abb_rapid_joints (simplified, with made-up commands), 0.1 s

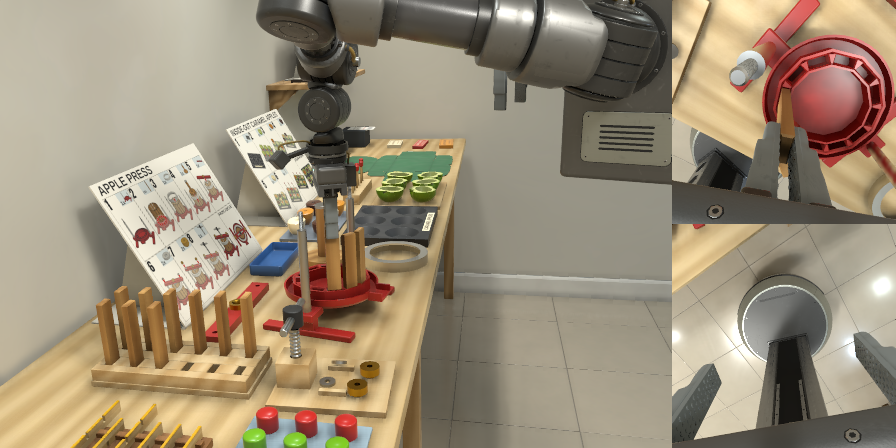R joints 129 9 -85 139 -64 32 -131, 281 -60 365, 0 0 -100, 0 -100 0, 110. L joints 108 33 -120 112 -67 7 24, 490 252 176, 0 0 -100, 62 -78 0, 9. Torso joints 739. Base. Camera -88 1142 511, 51 -81 -29, -85 -53 -5
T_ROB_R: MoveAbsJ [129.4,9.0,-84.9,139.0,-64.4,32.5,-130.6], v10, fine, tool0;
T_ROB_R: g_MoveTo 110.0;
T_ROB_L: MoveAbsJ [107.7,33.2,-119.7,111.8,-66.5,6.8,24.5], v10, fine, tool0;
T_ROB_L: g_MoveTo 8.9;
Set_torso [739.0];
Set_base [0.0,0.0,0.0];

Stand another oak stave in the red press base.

T_ROB_R: MoveAbsJ [129.4,9.0,-84.9,139.1,-64.4,32.5,-130.5], v10, fine, tool0;
T_ROB_L: MoveAbsJ [106.2,33.1,-120.0,111.5,-65.8,5.3,23.8], v80, fine, tool0;
T_ROB_L: g_MoveTo 0.0;
